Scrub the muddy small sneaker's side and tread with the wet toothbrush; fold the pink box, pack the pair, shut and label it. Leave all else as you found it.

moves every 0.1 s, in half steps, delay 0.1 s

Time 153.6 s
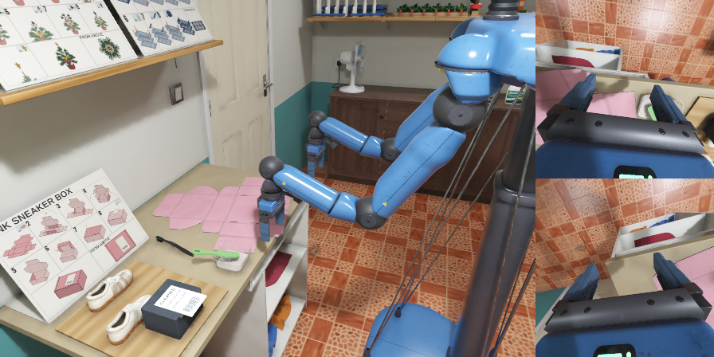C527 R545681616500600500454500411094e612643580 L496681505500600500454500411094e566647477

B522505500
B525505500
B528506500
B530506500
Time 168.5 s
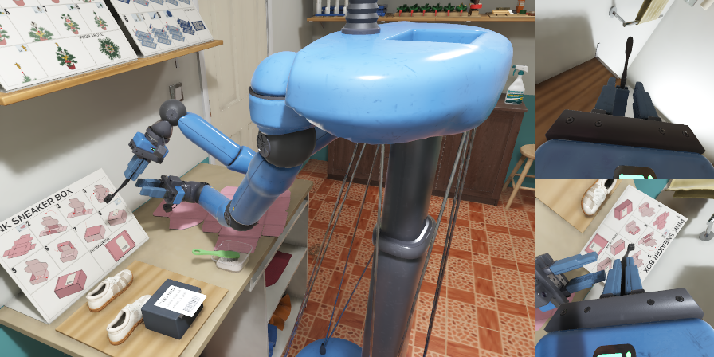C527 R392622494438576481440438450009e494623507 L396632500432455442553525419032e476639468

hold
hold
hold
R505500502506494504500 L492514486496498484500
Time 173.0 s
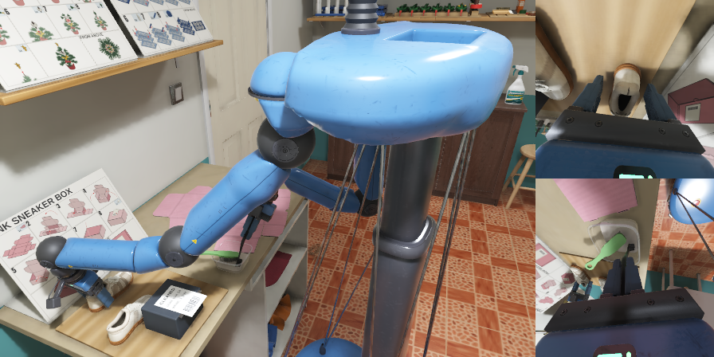C527 R475676492456587477588536468009e574657510 L372696448514595528410500543071e443633425

L500506500
hold
L500498500498500501460
L500500500500500500460
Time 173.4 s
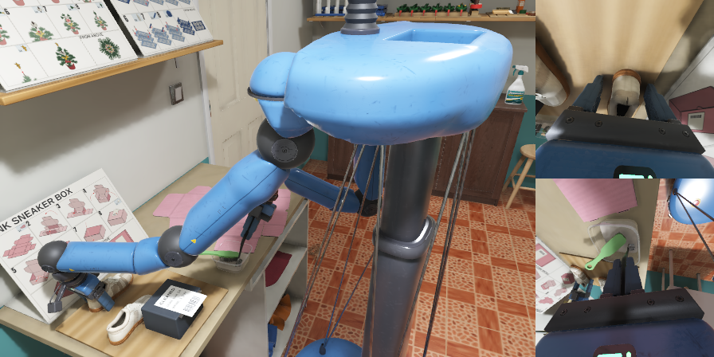C527 R475676492456587477588536468009e574657510 L372698448514595528410500543071e443633425

L500500500500500500460
hold
L502498499500500500460
L503498501500500500460
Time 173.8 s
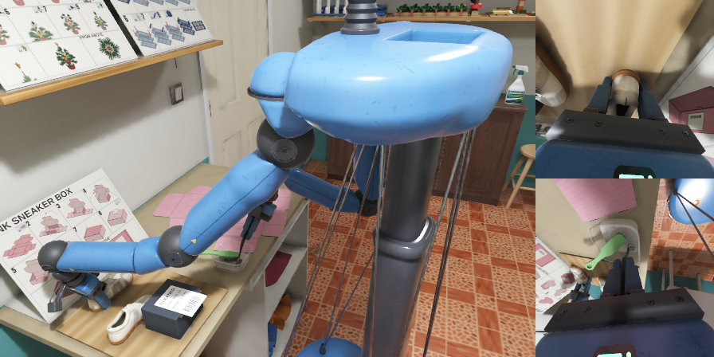C527 R475676492456587477588536468009e574657510 L371698448514595528410500543045e443633425

L501500502500500500490
L500498500500500500490
L500498500500500500490
L500500500
hold
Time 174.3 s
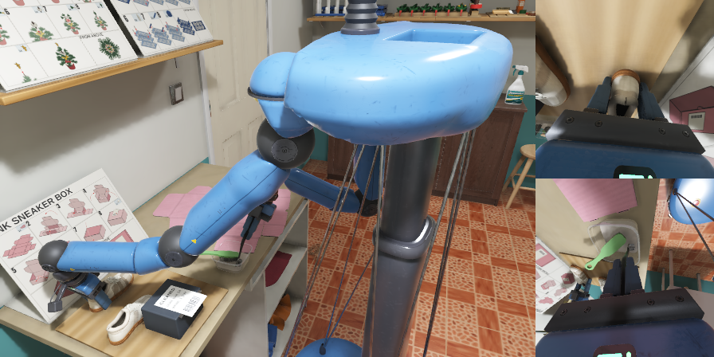C527 R475676492456587477588536468009e574657510 L372698448514595528410500543045e443633425

hold
hold
R500470500 L498494501505500507500
R498440501497504499500 L496486502508500514500
R490424502490518498500 L494476502512502519500
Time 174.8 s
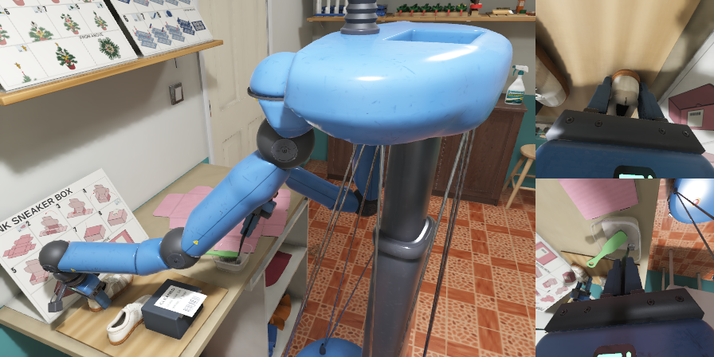C527 R475672492456587477587536467009e573658510 L371698448510595530410496543045e444634425

R482424503481536497500 L495468504518502523500
R474440505473548498500 L496456506522504526500
R467460505469556498500 L497446508526506526500
R467472505464560498500 L497442514529510527500
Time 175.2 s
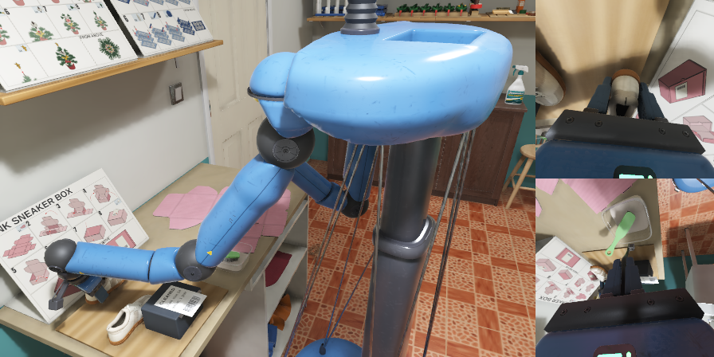C527 R470657493451584477574526438009e563658509 L370689450494590543414474543045e452641422

R468478507462560498500 L501444523530512524500
R466482508462558498500 L508448536530514520500
R468484507460556497500 L512452545531518517500
R468484507458556498500 L515458552532520515500
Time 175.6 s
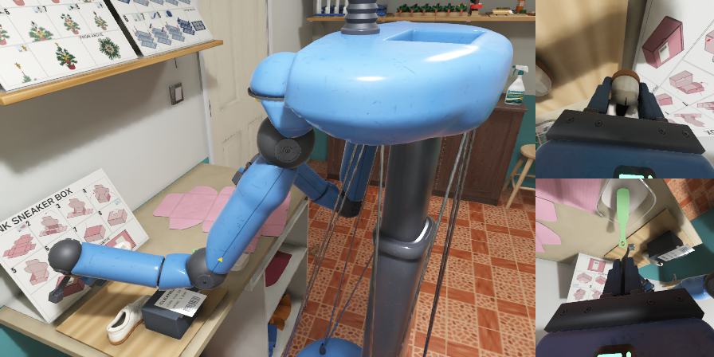C527 R463653494442579478538502407009e559657509 L371677456485576563425450543045e459645420

R468486507458556498500 L518462558533520512500
R468486507457554496500 L521466561534520509500
R468488507455552497500 L524468562534520508500
R468488507454552498500 L524468562531520507500
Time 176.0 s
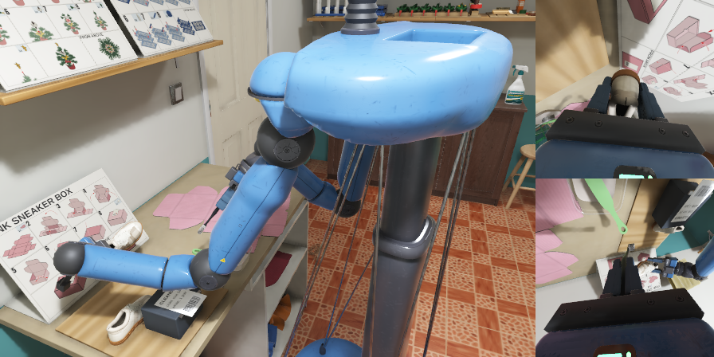C527 R455650496435573479496470405009e556657509 L375669469490556582436433538045e460646420

R468488507452552499500 L524470562532518504500
R468488507452550499500 L522468562532518504500
R468486507452550499500 L524468562531518502500
R468488507449548498500 L523468560532516499500
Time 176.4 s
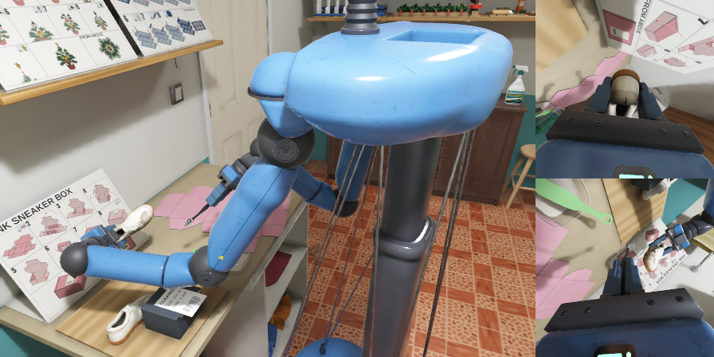C527 R448647498428566481462439431009e554657509 L380662483501535594444423530045e460646423

R468488507447546498500 L523468560534514499500
R469486509447546498500 L522468558534512499500
R468488507447544498500 L523470555532512498500
R470488506445544499500 L519476544524510496500
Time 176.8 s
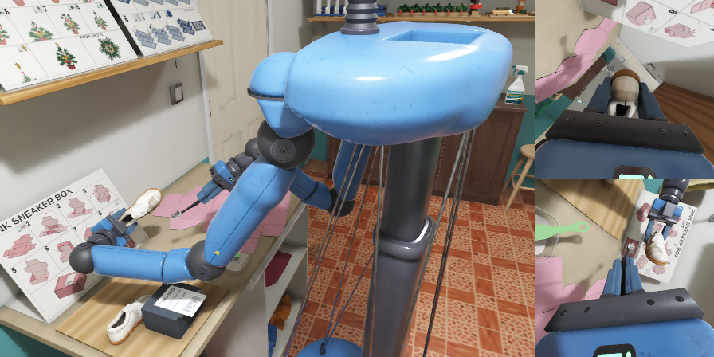C527 R441645499422560482444421478009e551657509 L386656496512510599445418515045e458644426

R470488506445542499500 L513482531518506497500
R474488505452536500500 L506490515
R478488505461528501500 L502496504
R479484507478516500500
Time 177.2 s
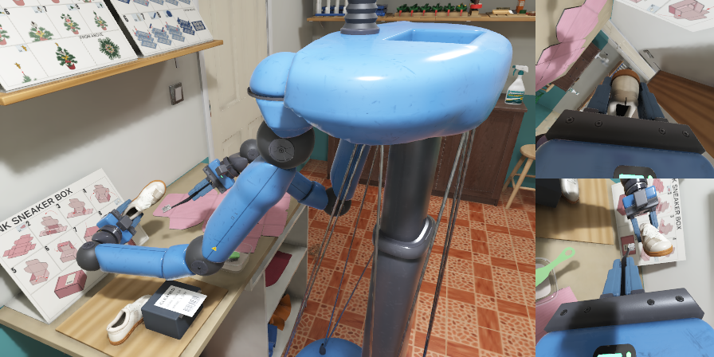C527 R434642501417554484444421526009e549656509 L388653502516499599444417508045e456643429

R480478510493506499500 L502500499
R484480509
R490486506
R495490504
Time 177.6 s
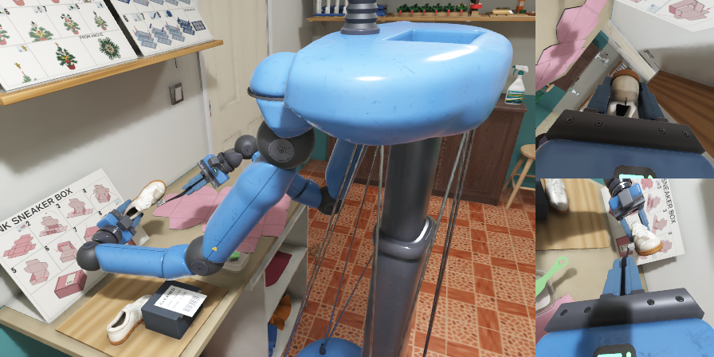C527 R430639502417554484444424534009e544655510 L388653502516499599444417508045e457643429

hold
L504500498501502502500
hold
L502500499
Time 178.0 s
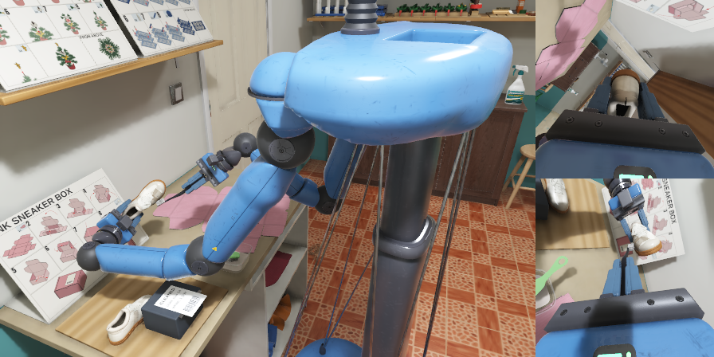C527 R430638503418554484443425533009e542654510 L388652502516499599444417508045e457643429

R501494502
R518482506
R536468509
R536464509
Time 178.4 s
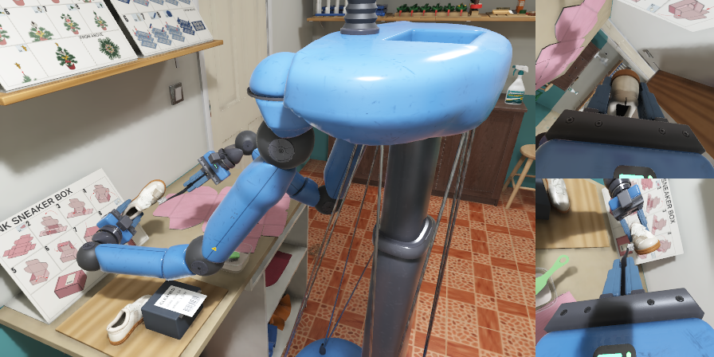C527 R433636503418554484444424533010e542655510 L388653502516498599444418508045e457643429

R522474506
R494526492
R465574478
R431568479501500502500
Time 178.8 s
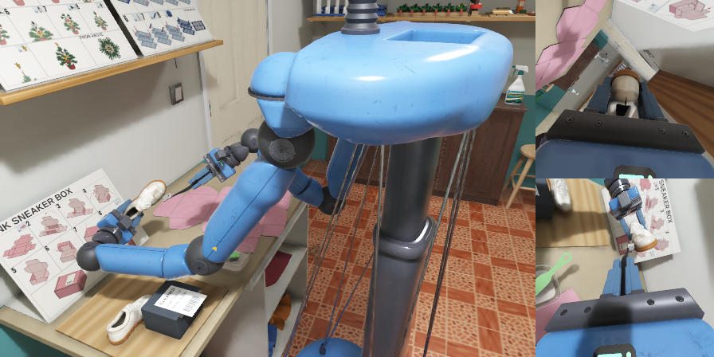C527 R434637503417554485445424534009e545655510 L388653502516499599445417508045e456643429

R416536490
R451508497
R501490502
R536474509
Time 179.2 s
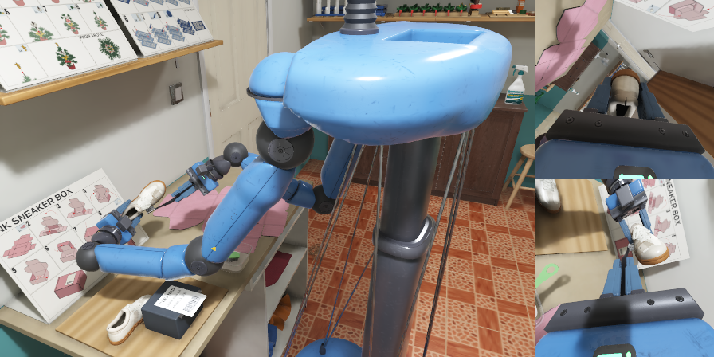C527 R422644501417554485445424533009e539654509 L388653502516499599444417508045e456643429

R553464512
R555460512
R546460511
R534462509
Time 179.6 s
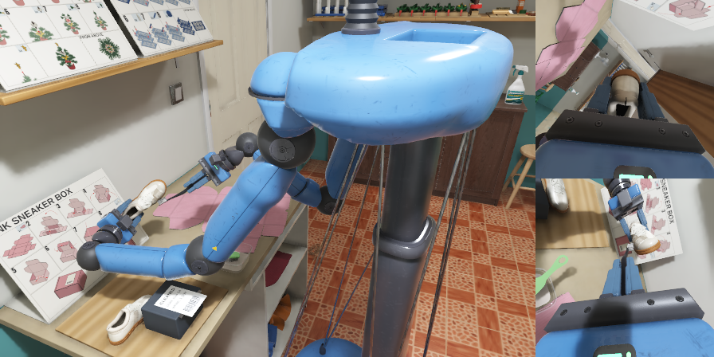C527 R433636503417554484445424533010e543655510 L388652502516499599444417508045e456643429

R520472507
R494522492
R465570478
R432566479
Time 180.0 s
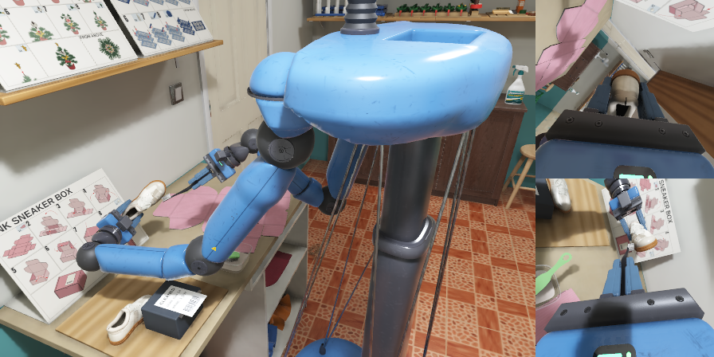C527 R434637503417553485445424533009e545655510 L388653502516499599444417508045e456643429

R416534490
R449508498
R499492503
R536476509
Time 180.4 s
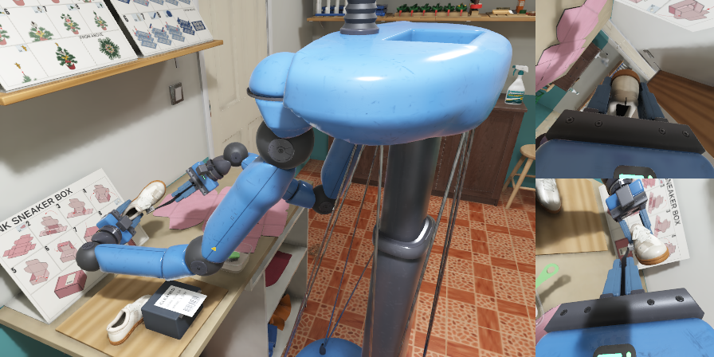C527 R422644501417554485445424533009e539654509 L387653502516499599444417508045e456643429

R553464512
R553460512
R546458511
R534460509
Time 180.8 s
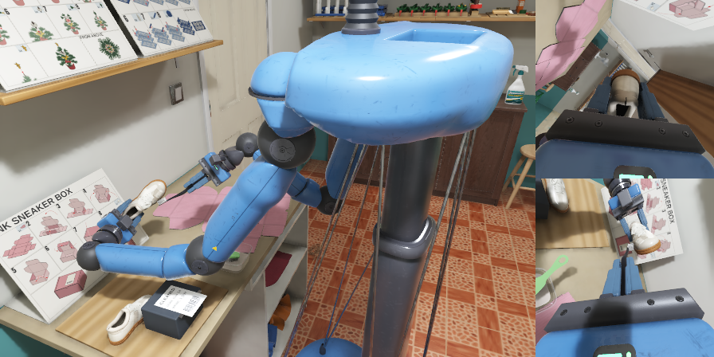C527 R433636503417554484444424533010e543655510 L388652502516499599444417508045e456643429

R520472507
R494522492
R465570478
R432566479
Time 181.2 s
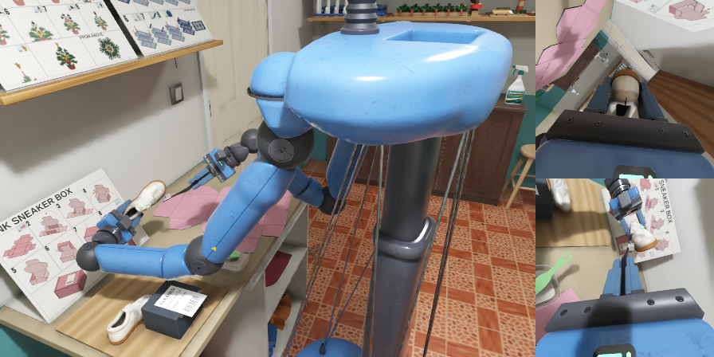C527 R434637503417553485445424533009e545655510 L388653502516499599444417508045e456643429

R416534490
R447508498
R497492503
R536476509
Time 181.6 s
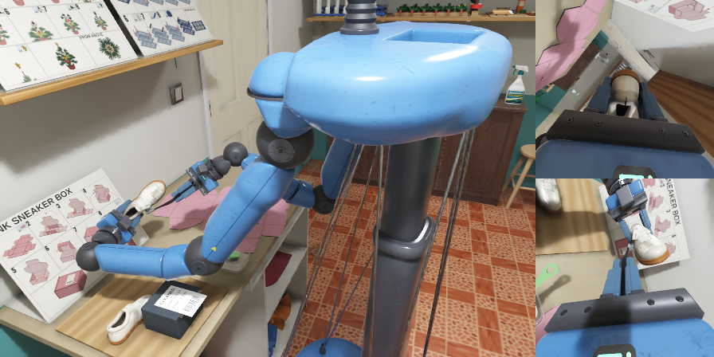C527 R422644501417554484444424533009e539654509 L387653502516499599444417508045e456643429

R555464512
R555460512
R546458511
R532460510
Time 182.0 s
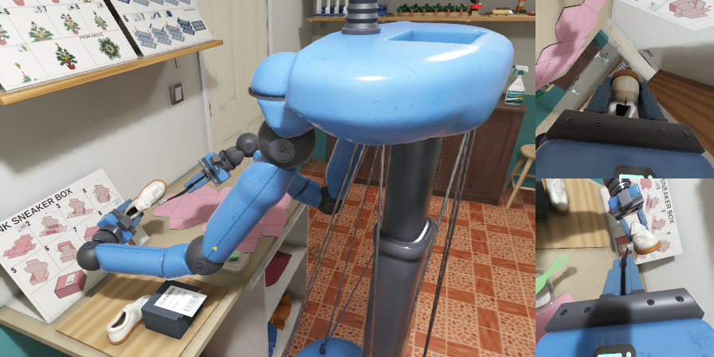C527 R433636503417553484445424533010e543655510 L388652502516499599444417508045e456643429

R519472505
R494522492500502504500
R467570477
R432566479
